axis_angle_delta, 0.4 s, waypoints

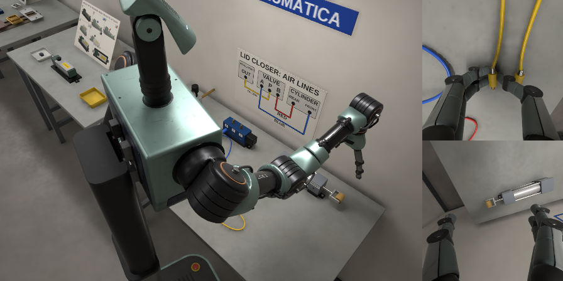R 621 -145 301, 0 0 -100, 0 100 0, 126, tips 0 -75 146, 12 74 147, -12 74 147. L 216 256 16, 0 0 -100, -94 -33 0, 9, tips 0 14 144, 12 -12 146, -12 -12 146. Base. Camera -118 -566 1173, 33 60 -73, 88 -48 -1

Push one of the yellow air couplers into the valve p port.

right position: 0.0 0.0 0.0
left position: 0.0 0.0 0.6; rotation: 0.12 -0.77 -0.63 1.6; gripper: 0.0; thumb: 0.0 -2.7 -1.5; index: 0.0 2.1 -1.1; middle: 0.0 2.2 -1.1
base: 0.0 0.0 0.0
